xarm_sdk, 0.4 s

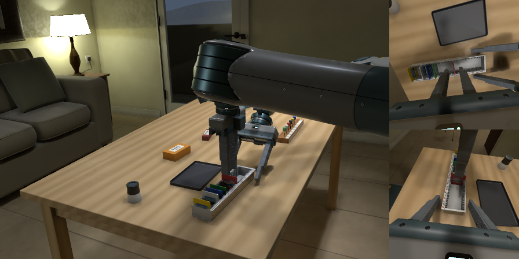R 664 -93 784, -3 73 -68, 100 3 0, 88. L 663 -11 840, 0 0 -100, 3 -100 0, 31. Camera 192 802 1289, 55 -77 -33, -82 -57 -6
right.set_servo_cartesian([664.0, -93.3, 784.0, 180.0, -47.2, 92.0])
right.set_gripper_position(582)
left.set_servo_cartesian([663.2, -10.6, 839.9, 180.0, 0.1, 1.7])
left.set_gripper_position(203)

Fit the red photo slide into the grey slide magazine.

right.set_servo_cartesian([665.0, -115.9, 822.9, 179.9, -47.2, 92.0])
left.set_servo_cartesian([662.5, -10.3, 908.2, 180.0, 0.2, 1.6])
left.set_gripper_position(328)
